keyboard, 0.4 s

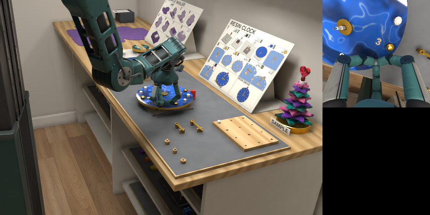R 27 574 1171, -1 100 0, 33 0 -94, 7, tips 0 -12 136, 10 6 136, -10 6 136. Base. Camera 1467, 2 45 89, 100 -4 0

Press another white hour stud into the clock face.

> f4 w1 x7
